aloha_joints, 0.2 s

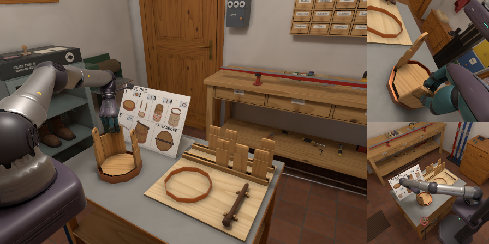R joints -44 85 -45 31 33 108 158, 548 275 157, -1 -3 -100, -73 -68 3, 4, tips 15 38 124, 23 57 125, 5 57 124, -10 43 56, -22 41 51. Torso joints 842. Base. Camera -75 -509 669, 74 49 -46, 54 -84 -3
[-0.770, 1.488, -0.779, 0.546, 0.573, 1.894, 2.766, 0.04, 0.015, 0.038, 0.124, 0.023, 0.057, 0.125, 0.005, 0.057, 0.124, -0.010, 0.043, 0.056, -0.022, 0.041, 0.051, 0.842, 0.000, 0.000, 0.000]

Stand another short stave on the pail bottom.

[-0.770, 1.496, -0.775, 0.553, 0.574, 1.885, 2.761, 0.00, 0.017, 0.056, 0.117, 0.022, 0.048, 0.121, 0.005, 0.049, 0.120, -0.011, 0.042, 0.056, -0.021, 0.041, 0.051, 0.842, 0.000, 0.000, 0.000]
